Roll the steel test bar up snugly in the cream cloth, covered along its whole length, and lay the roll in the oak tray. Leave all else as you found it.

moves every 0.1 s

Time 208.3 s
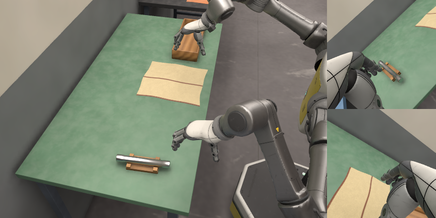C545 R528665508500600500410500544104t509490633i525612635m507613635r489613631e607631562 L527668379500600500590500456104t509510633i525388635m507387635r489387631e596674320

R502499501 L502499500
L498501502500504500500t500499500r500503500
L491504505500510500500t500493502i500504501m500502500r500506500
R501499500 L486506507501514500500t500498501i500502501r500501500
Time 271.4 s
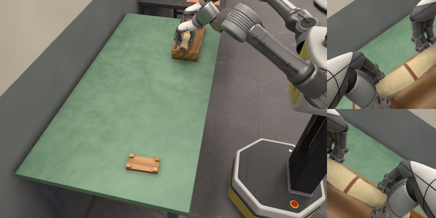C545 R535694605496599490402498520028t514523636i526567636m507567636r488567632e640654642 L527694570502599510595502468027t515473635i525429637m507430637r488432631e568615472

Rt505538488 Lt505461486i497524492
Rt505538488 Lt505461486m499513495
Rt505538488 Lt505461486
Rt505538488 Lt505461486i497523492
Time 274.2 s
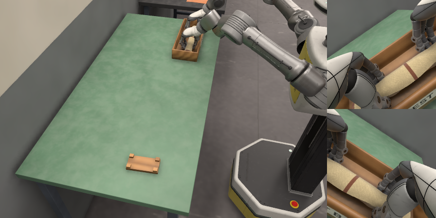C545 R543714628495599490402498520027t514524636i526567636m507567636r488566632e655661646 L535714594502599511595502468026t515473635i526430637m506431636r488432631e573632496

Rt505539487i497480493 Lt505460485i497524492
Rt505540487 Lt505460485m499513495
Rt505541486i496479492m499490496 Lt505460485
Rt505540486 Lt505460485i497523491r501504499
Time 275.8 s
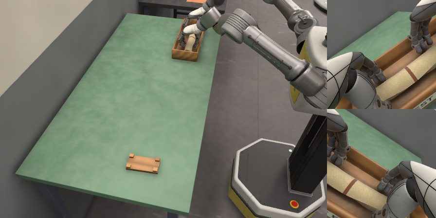C545 R543711628496599490402498520046t514520634i525581635m506584635r488581631e655660646 L535711594502599511595502468046t514479634i524419636m506415635r489418631e573631495

R502466498t500497500i500504500m500501500r500503500 L501467498t499503500i500497500m500501500r500497500e506486499
R501459498i500503500m500501500 L501459498i500497500e508482499
R503452498i500503500m500502500r500503500 L504452498m500499500r500498500e508480497
R509450497t499496500i500503500m500503500r500504500 L509450496t499504500i500496500m500496500r500496500e509478496
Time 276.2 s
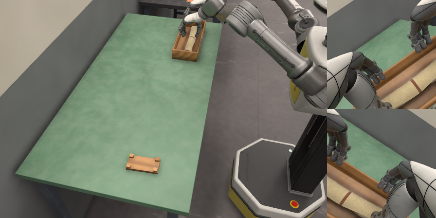C545 R544692628496599490402498520051t513518634i525585635m506585635r488585631e655655646 L536692593502599511595502468050t513482634i525416636m506416635r489415631e576622493

R515453495t500497500m500502500r500503500 L515453495t500502500i500498500m500498500r500498500e511477495
R520460494t499495500i500505500m500505500r500505500 L520460494t499505500i500496500m500495500r500496500
R521468494t499493500i500507500m500507500r500507500 L521468494t499507500i500493500m500493500r500493500
R518475495t498491500i500509500m500510500r500509500 L518476495t498510500i500490500m500490500r500490500
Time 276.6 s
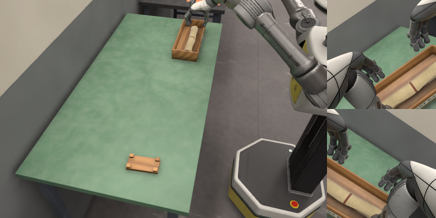C545 R552677626495599490402497520065t512510634i525592635m506592635r488592631e660648645 L544677592502599511595502468065t512489634i525409636m506409635r489408631e580611489

R513483496t498490500i500510500m500510500r501510500 L513483496t498510500i500490500m500490500r500490500
R507491497t498489500i500511500m500510500r501511500 L507491497t498510500i500490500m500490500r500490500
Rt498489499i500511500m500510500r500510500 L502497498t498510500i500490500m500490500r500490500
Rt498490499i500510500m500511500r500510500 Lt498510499m500489500r500490500
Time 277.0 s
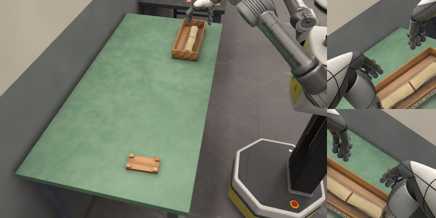C545 R554674626496599490402498520094t510496634i525607635m506606635r489606631e662646645 L546674591502599511595502468092t510503634i525395636m507395635r488394631e581609488

Rt499492499i499504500m500509500r500509500 Lt499509499i500495500m500491500r500492500
Ri500504499r500505500 Li500495500m500494500r500494500
Rr500502500 Li500495499
hold
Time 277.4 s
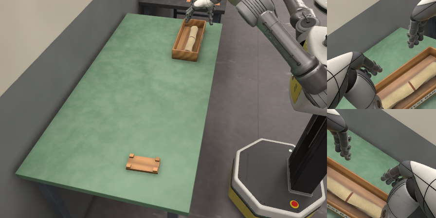C545 R554674626496599490402498520104t509490633i525612635m506613635r489613631e662646645 L546674591502599511595502468104t509510633i525390636m507387635r488387631e581609488

R500498498
hold
hold
hold
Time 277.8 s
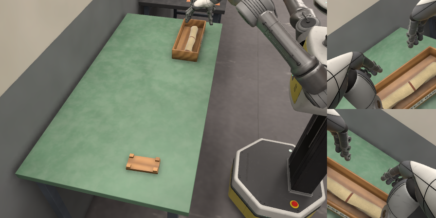C545 R554673625496599490402498520104t509490633i525613635m506613635r489613631e662646645 L546674591502599511595502468104t509510633i525390636m507387635r488387631e581609488

hold
hold
hold
hold
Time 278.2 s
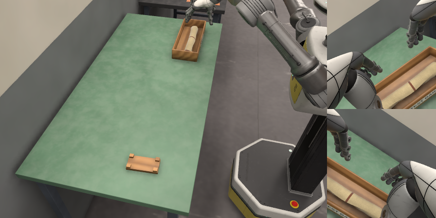C545 R554673625496599490402498520104t509490633i525613635m506613635r489613631e662646645 L546674591502599511595502468104t509510633i525390636m507387635r488387631e581609488

hold
hold
hold
hold
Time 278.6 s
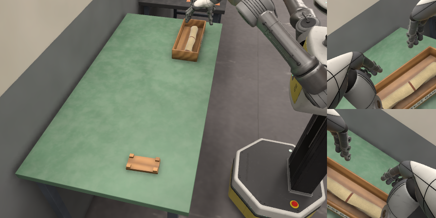C545 R554673625496599490402498520104t509490633i525613635m506613635r489613631e662646645 L546674591502599511595502468104t509510633i525390636m507387635r488387631e581609488

done
